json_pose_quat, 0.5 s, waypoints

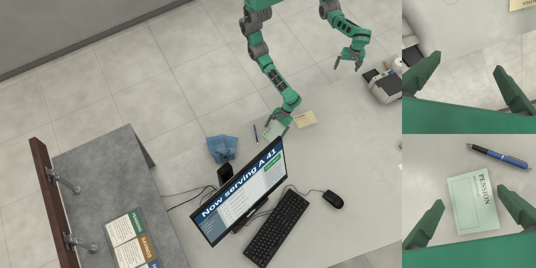R 451 -342 32, 19 -50 -84, -93 -36 0, 104. L 366 141 244, 2 -9 -100, -54 -84 7, 104. Base. Camera 1207 -924 1963, -43 8 -90, 40 91 -11
{"right": {"position": [0.451, -0.342, 0.032], "rotation": [0.159, 0.791, -0.544, 0.231], "gripper": 0.104}, "left": {"position": [0.366, 0.141, 0.244], "rotation": [0.042, 0.959, -0.278, 0.024], "gripper": 0.104}, "base": [0.000, 0.000, 0.000]}

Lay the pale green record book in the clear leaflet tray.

{"right": {"position": [0.452, -0.342, 0.012]}}
